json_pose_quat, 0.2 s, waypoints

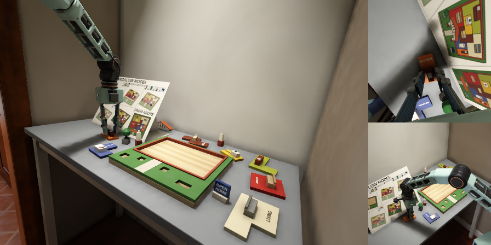R 505 378 40, 1 0 -100, 100 5 1, 32. Base. Camera 255 -361 283, 66 71 -24, 74 -66 10
{"arm": {"position": [0.505, 0.378, 0.040], "rotation": [0.004, 0.691, 0.723, 0.004], "gripper": 0.032}, "base": [0.000, 0.000, 0.000]}

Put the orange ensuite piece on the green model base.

{"arm": {"gripper": 0.000}}
